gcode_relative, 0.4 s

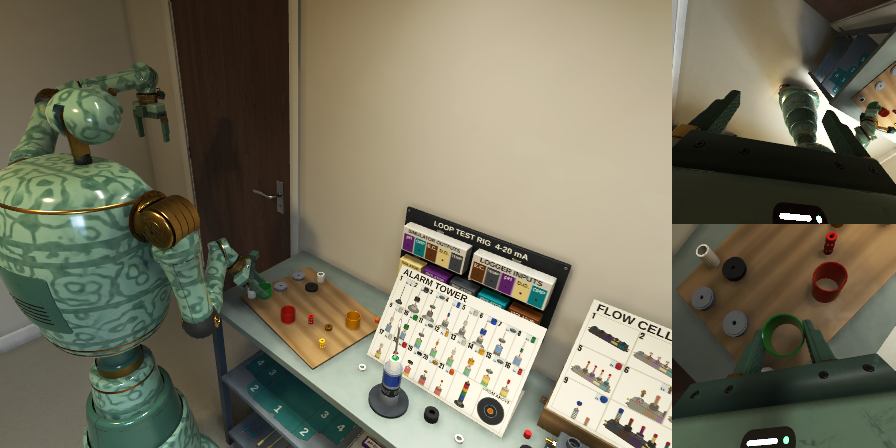R 400 -247 76, 33 -58 -75, -87 -49 0, 49. L 518 287 507, 0 0 -100, 0 -100 0, 110. Base. Camera -561 -900 943, 82 34 -46, 40 -91 4

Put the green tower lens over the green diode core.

T1 G91 G1 X-24.1 Y-65.5 Z48.5 A-0.1 B0.1 C-1.1 S46.8
